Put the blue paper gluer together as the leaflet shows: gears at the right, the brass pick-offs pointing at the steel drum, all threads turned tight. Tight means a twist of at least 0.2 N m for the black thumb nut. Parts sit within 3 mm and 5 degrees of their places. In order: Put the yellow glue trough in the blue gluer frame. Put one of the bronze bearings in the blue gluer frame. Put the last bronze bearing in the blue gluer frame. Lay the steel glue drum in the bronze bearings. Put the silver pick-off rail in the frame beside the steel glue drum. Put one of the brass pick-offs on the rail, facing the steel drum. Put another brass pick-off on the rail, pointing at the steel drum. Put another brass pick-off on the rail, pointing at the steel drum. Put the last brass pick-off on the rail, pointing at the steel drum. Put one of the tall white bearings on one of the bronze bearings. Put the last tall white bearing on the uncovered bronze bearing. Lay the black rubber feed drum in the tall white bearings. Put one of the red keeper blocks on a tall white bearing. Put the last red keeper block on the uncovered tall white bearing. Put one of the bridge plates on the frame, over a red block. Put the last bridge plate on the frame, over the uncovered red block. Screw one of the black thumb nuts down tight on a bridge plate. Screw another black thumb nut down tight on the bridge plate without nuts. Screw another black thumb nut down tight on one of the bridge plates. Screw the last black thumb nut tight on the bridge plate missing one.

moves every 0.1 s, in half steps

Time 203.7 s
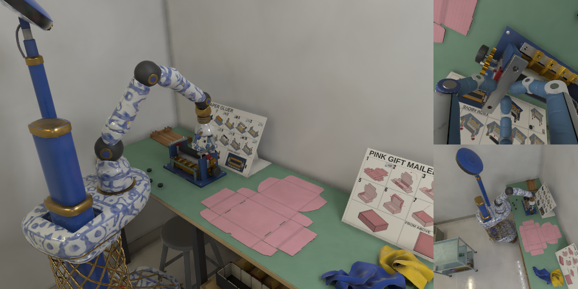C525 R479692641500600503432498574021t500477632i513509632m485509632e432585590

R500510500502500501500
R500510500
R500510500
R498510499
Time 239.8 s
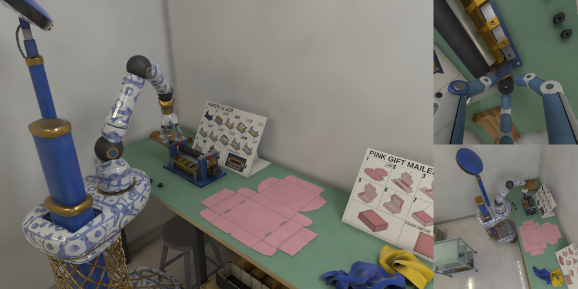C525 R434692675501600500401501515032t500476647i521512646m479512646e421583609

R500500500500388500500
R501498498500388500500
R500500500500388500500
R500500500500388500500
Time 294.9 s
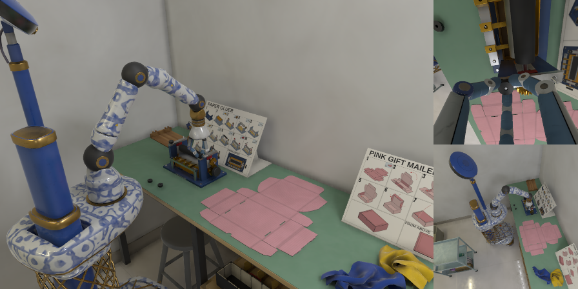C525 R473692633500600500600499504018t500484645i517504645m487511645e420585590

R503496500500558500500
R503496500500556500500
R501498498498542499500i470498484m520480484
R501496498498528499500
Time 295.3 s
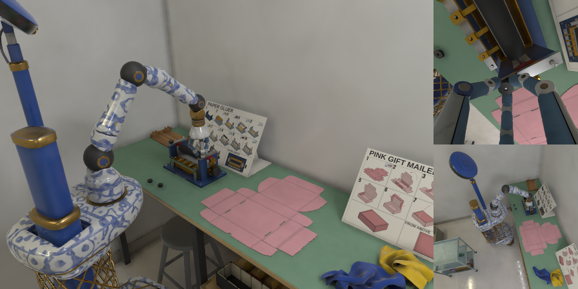C525 R473692633500600500595499469018t500484645i517504645m487511645e419585592

R503496500500522500500
R501498498500522500500i470499483m520479483e502500497
R501498498500520500500
R501496498500520500500i469500484m519478484
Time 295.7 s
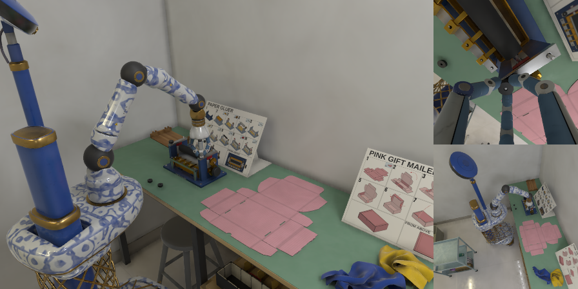C525 R473692633500600500590500455018t500484645i516504645m487511646e419585592

R500500500500500500500
Ri469501483m519477483
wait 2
Rt501517491i469501484
Rt501516491i470500484m520479483
R500498497t500508497i485499494m510490494
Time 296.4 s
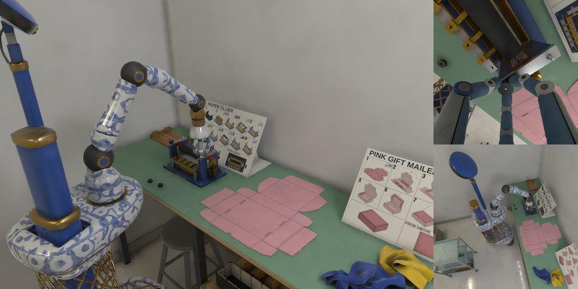C525 R473692633500600500591500458018t500484645i516505645m486511646e419585592

R500496497t500499500i500499500m501500500
Ri501501500m499500500
R500496500t500499500m498500500
Rt500499499i500502499m498500499
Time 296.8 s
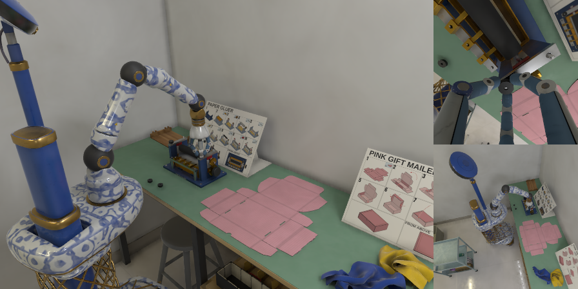C525 R473692633500600500590500457023t500481646i519506646m484512646e419585592

Rt500497499i501503499m497501499
Rt500493500i505506500m493502500
Rt500493501i505507501
hold
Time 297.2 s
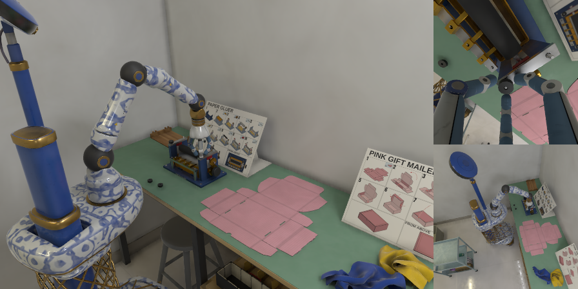C525 R473692633500600500590500457035t500475646i523512646m478514646e419585592

R500494500i501503501
R498484499500498500500
R484474498500486500500
R464470496500470500500
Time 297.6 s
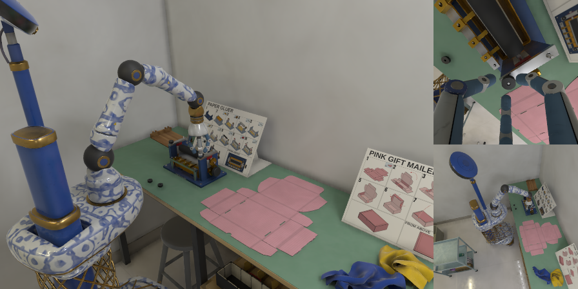C525 R470688633500600500593500464038t500474646i523514647m477514646e417584591

R437488492500450500500
R416514487500432500500
R404542486499422502500
R402564486500420503500
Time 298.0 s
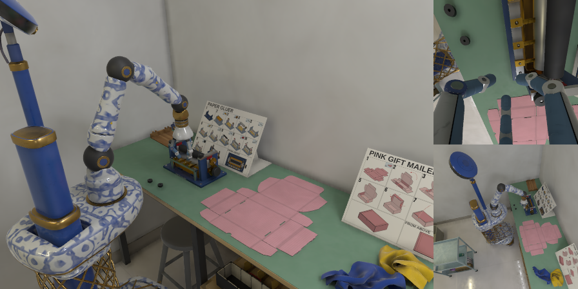C525 R455691631501600500600499507038t500474646i523514647m477514646e409579586

R403576487500420503500
R406580487500422500500
R409578486500424500500
R411574487499428502500
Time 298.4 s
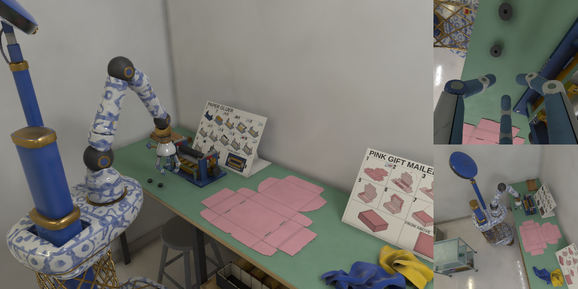C525 R434709628501600500579499561038t500474646i523514647m477514646e409580589

R427560489500442503500
R449542493502458501500
R472524495500476500500
R488508499
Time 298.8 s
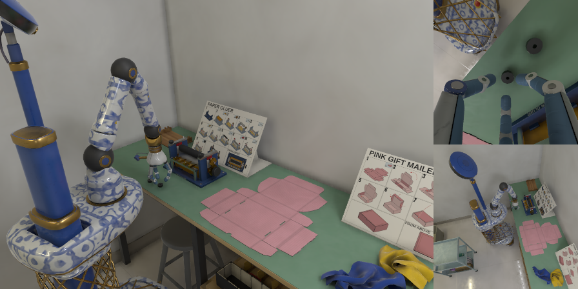C525 R422719627501600500554500584038t500474646i523514647m477514646e410582595

hold
hold
hold
hold
R500512503502498501500
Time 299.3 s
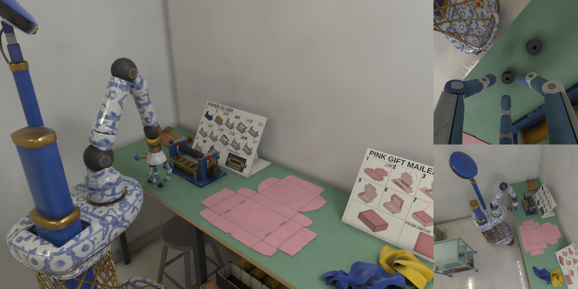C525 R422719627501600500554500584038t500474646i523514647m477514646e410582595

R499524504
R499528504
R499526502
R500520500
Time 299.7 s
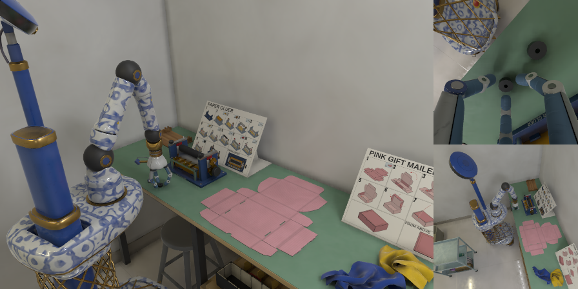C525 R422725628500600500553500585038t500474646i523514647m477514646e413586600

R500512500
R500504500
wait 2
Rt500504501i496497500m503498501
hold
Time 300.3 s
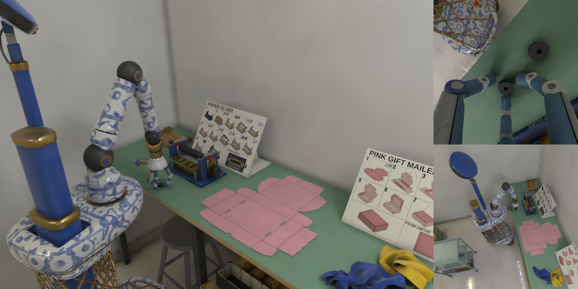C525 R422726628500600501554500584036t500474646i523513647m477514646e413587601

Rt500504500i496497500m504497500
Rt500506500i495497500m505497500
Rt500506500i495498500m505497500
Rt500505500i495497500m505497500
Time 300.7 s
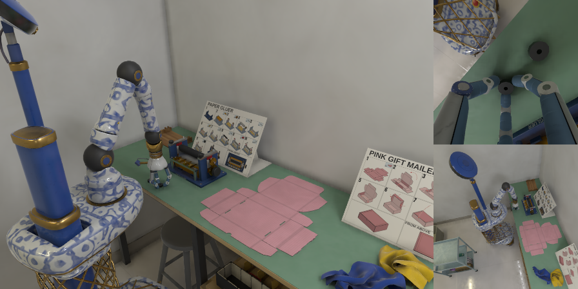C525 R422726628500600501554500584024t500481647i517510647m482511647e413587601

Rt500501500i495497500m505497500
Rt500503498i496498498m504497498
Rt500507496i492496495m509495495
Rt500511495i488493493m513493493
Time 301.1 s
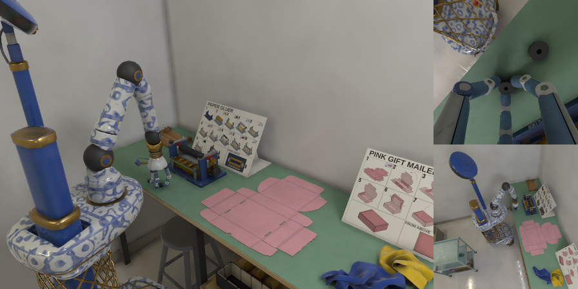C525 R422726628500600501554499584020t500482646i515509647m484509647e413587601

Ri488493493m513493492
Rm513492493
Rm512492493
hold
hold
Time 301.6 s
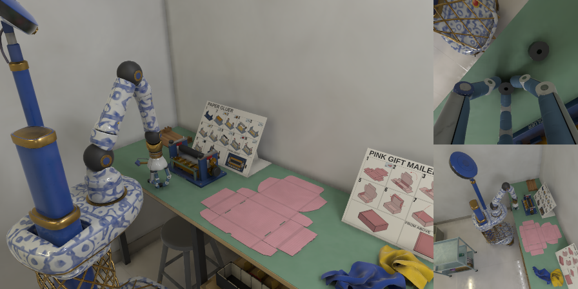C525 R422726628500600501554500584019t500483646i515508646m484509646e413587601

R504488501500494500500
R512474504500486500500
R529454508500466500500
R544438514500444500500
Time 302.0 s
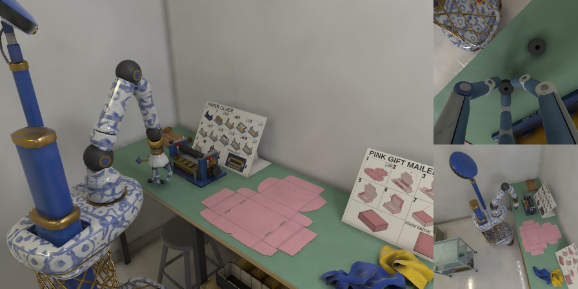C525 R424722628500600500547500589019t500483646i515508646m484509646e413584596

R562428520502424501500i487495494
R572424523500412503500
R577422523499406502500e528498444
R579422524500404500500
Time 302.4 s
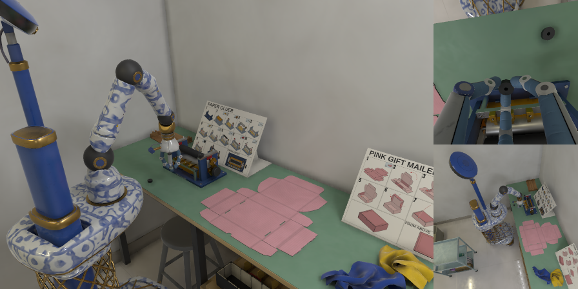C525 R439704633500600500482500598019t500483646i515509646m484509646e418582582

R579426524500402500500
R579430524502402501500
R577442526502404501500
R577456523500404500500
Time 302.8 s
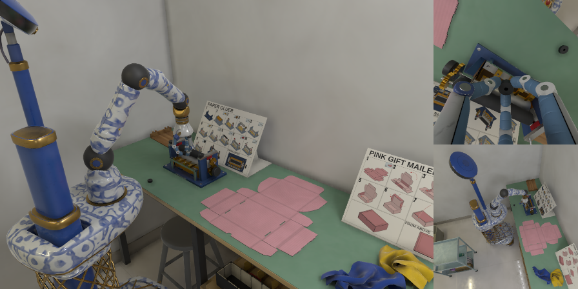C525 R454690637499600500427500568019t500483646i515509646m484509646e425585576

R577474523501404498500
R579486524503404500500
R577494526500404500500
R576500525501406498500
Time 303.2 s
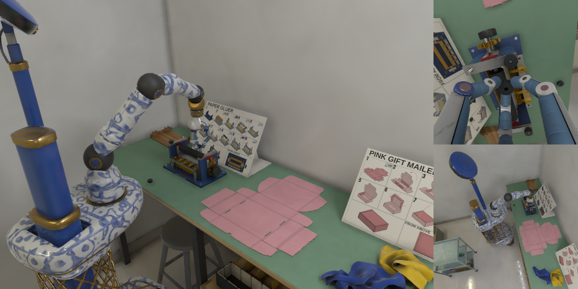C525 R471685642499600500400499504019t500483646i515509646m484509646e438595576

R568506522501412498500
R560508519501424498500
R544510514501446498500e533542506
R524512508501468498500
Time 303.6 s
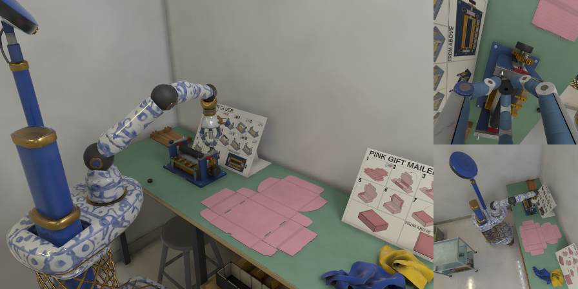C525 R486686646500600499418499443019t500483646i515509646m484509646e448606578

R510508503501486498500
hold
hold
Ri489493494
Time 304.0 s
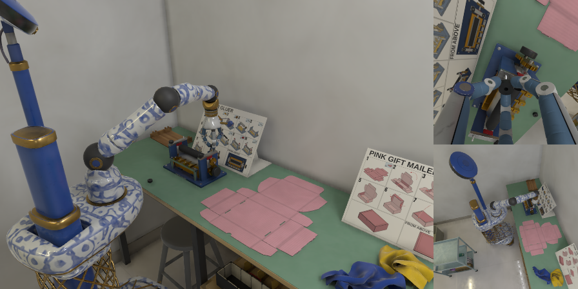C525 R487687647500600500421500438019t500483646i515509646m484509646e449607578

hold
R503500500500502497500
R506504499
R503506500
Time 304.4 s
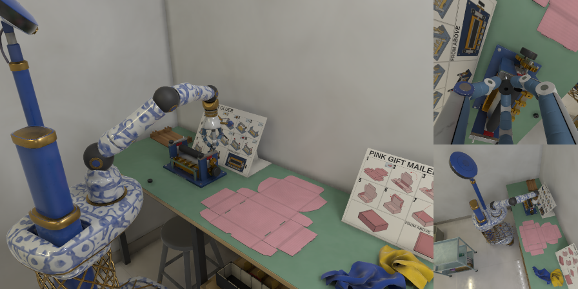C525 R488687647502600499421501439019t500483646i515508646m484509646e449607578

R502508501
R500510500
R500510500
R500508500
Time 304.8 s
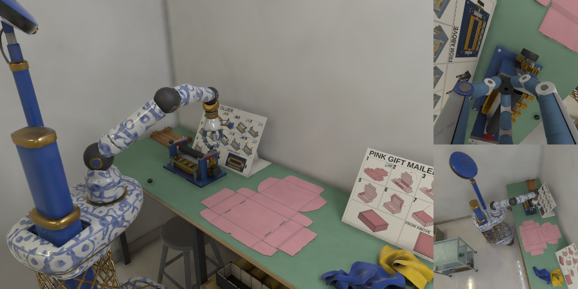C525 R488689647502600499421501439019t500483646i515508646m484509646e449608578

R500508500
R498510499
R498508499
R500504500
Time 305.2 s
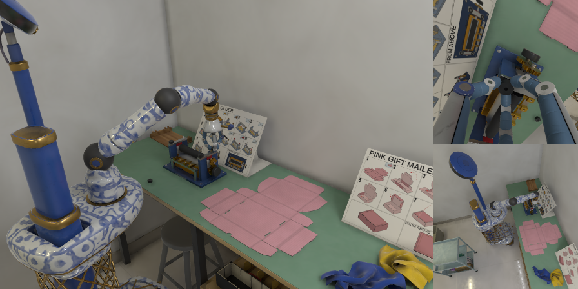C525 R488691647502600499421501439019t500483646i515508646m484509646e449608578

R500500500i488495494
hold
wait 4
R500500500500528500500t500510496i487494494
R500500500500560500500i486494493m513492493
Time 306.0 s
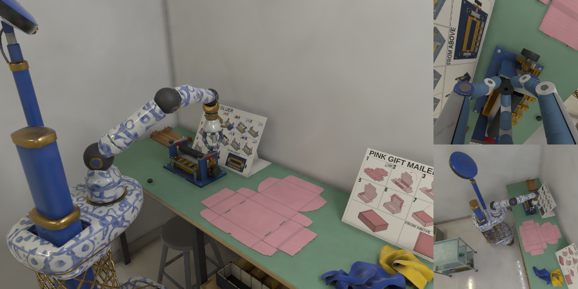C525 R488691647501600499416501445019t500483646i515508646m484510646e449608579

R500500500498586499500m513491493
R500500500497604500500t500510495
R500498500500612500500
R500500500500616500500m512490493
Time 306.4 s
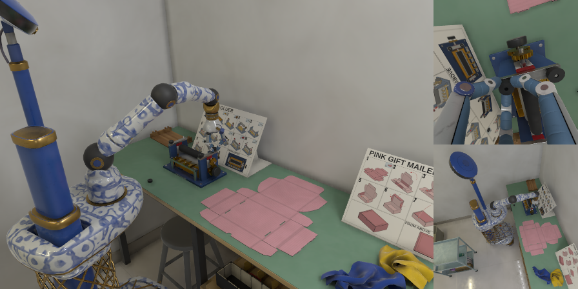C525 R488691647501600499401501515019t500484646i516508646m485510646e445604583

R500498500500616500500e487488515
R500498500500614500500
R500498500498614499500
R500498500498614499500i485496493
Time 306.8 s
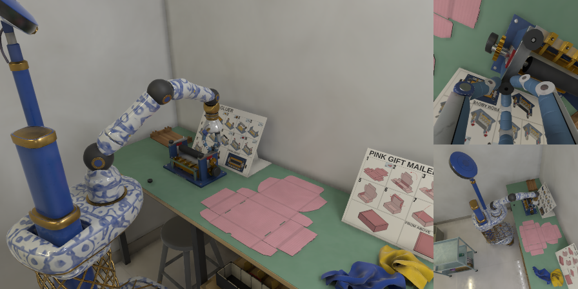C525 R488691646500600499438500578019t500483646i515508646m485510646e442601586

R500498500500614500500
R500498500500616500500
R502498501500616500500
R502498501500614500500e485492514
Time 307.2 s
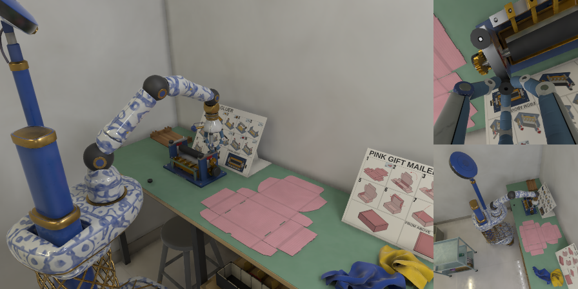C525 R487691647499600500529500596019t500483646i515508646m484509646e438599591

R503498500500614500500
R503498500500614500500
R503498500498614499500
R503498500498616499500
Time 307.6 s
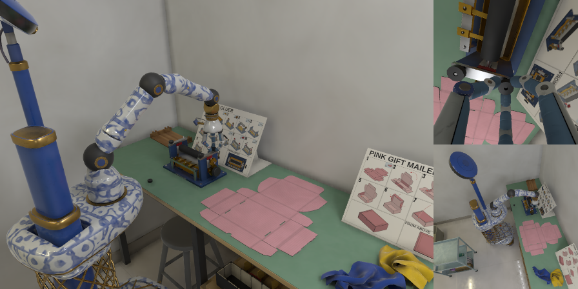C525 R487691647499600501586500550019t500483646i515508646m484509646e434597595

R503498500500616500500
R503498500500614500500
R501498498498614499500e484496516
R501498498498614499500
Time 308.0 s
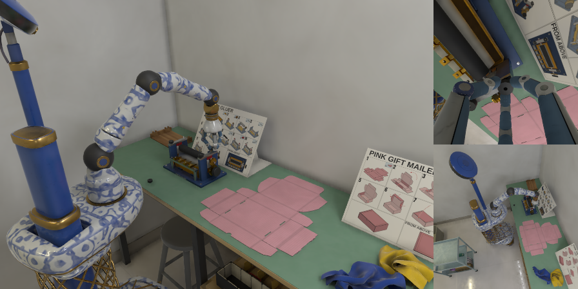C525 R487691647500600501591500458019t500482646i515508646m484509646e430596599

R501498498500614497500
R501496498500614497500
R501496498500614500500
R503496500500616500500
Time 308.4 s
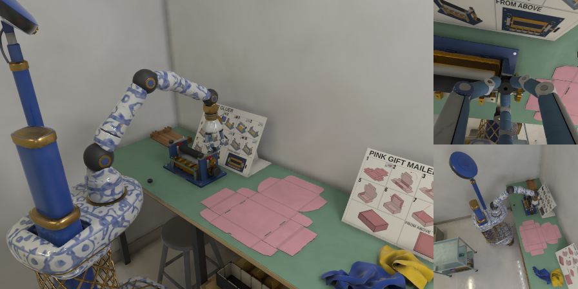C525 R488691647501600501528500404019t500483646i514508646m484509646e426596604

R501496498498616499500
R501496498498614499500
R501496498500614500500
R500496500501606498500e488504516
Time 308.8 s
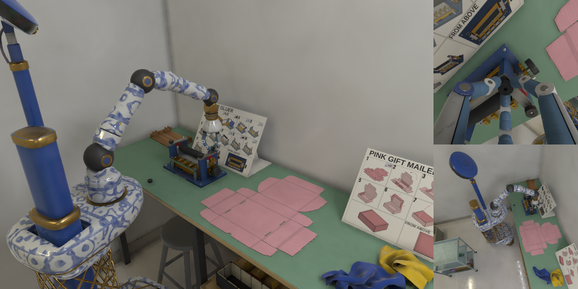C525 R488691647501600500445500416019t500483646i514508646m483509647e422597609

R500496500498566499500
R500496500498524499500
hold
hold
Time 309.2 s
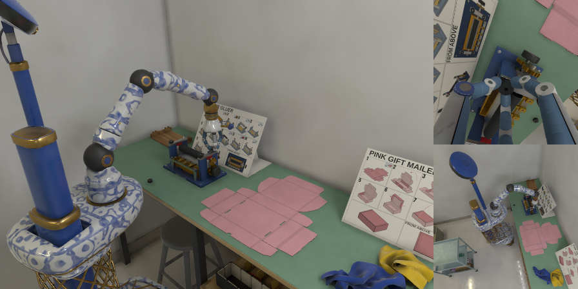C525 R488691647502600499423501436019t500483646i514509646m483509647e421598610

R500500500500500500500
hold
R500498500
hold
R500500500
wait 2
Rt500510496i487494493m515491492
Rt500509496i488494493m514491492
R500498500500492500500t500504498i494497497m507496497
R500496500500482500500t500500499i499500500m499500500
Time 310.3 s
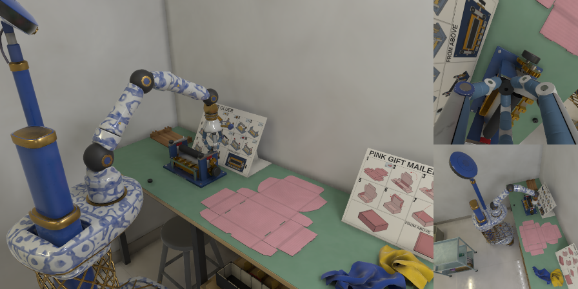C525 R488691647502600499424501435019t500483646i515509646m483509647e422598610

R500496500500466500500t500499500i500501500
R500498500502446501500t500499500i501500500m499501500
R500498500502424501500t500498500i502500500m499501500
R500500500500404500500t500497500i503501500m498502500
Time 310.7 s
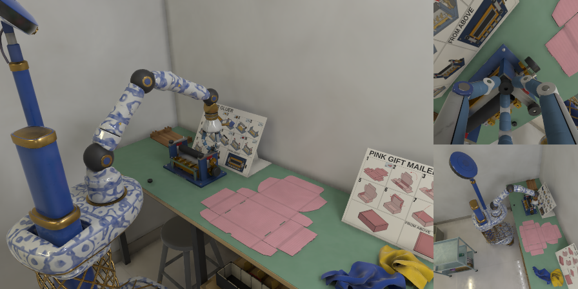C525 R488691647501600500455501411024t500481646i516511647m480510647e423597608

R500500500499392502500t500496500i504501500m497503500
R498500499499388502500m499501500
R498500499502386501500t500498500
R500498500502386501500i502501500
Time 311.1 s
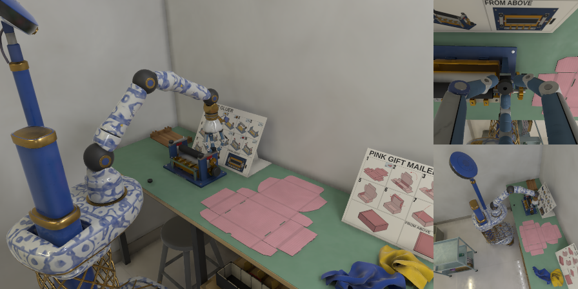C525 R488691647501600500535500406031t500477646i519512647m479512647e426596604

R500500500499388502500t500499501
R500500500499388502500e522502476
R500500500500388500500t500499500
R501500498502388501500
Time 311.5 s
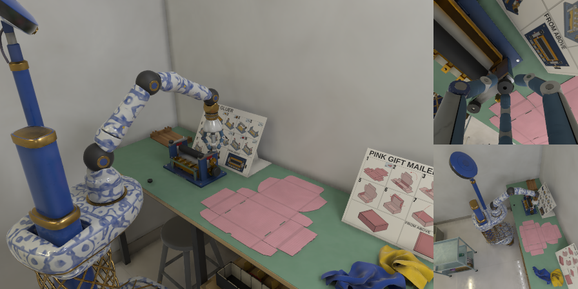C525 R488691647501600500593499463032t500476647i521512647m479512647e430596599

R500500500502388501500
R500500500500388500500
R498500499500386500500
R500500500499386502500
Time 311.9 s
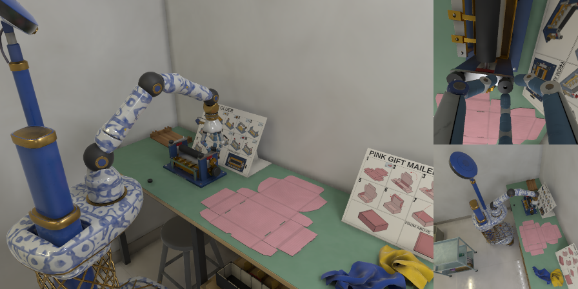C525 R488691647501600500589499545032t500476646i521512647m479512647e434597595

R500500500499388502500
R500500500500388500500e520510475
R500498500502388501500
R501498498502388501500
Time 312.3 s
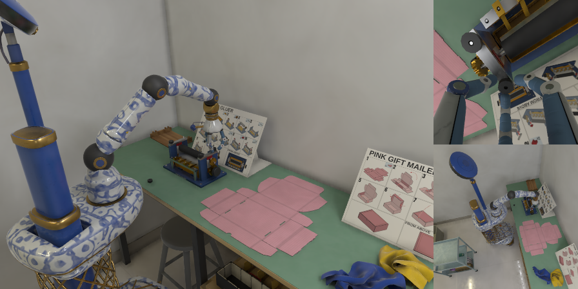C525 R488691647500600500526500597032t500476646i521512647m479512647e438599590

R500500500500388500500
R498500499500388500500
R500500500500388500500
R500500500500386500500
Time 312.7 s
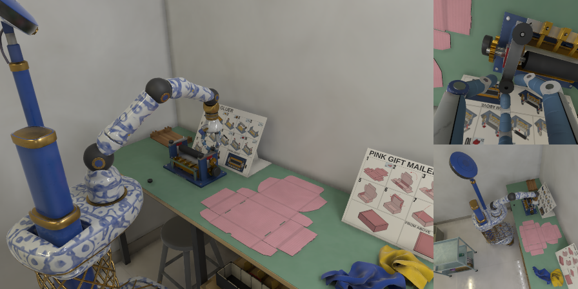C525 R488691647501600500445500584032t500476646i521512647m479512647e441601586

R500500500500386500500
R500500500500388500500e524518478
R500500500502388501500
R500500500502388501500
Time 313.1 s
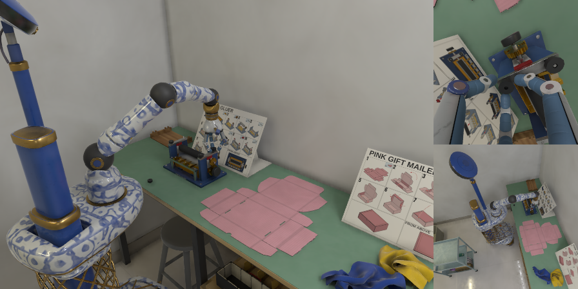C525 R488691647500600500401500515032t500476646i521512647m479512647e446605582

R498500499500388500500
R498500499500388500500
R500500500500416500500
R500500500500462500500
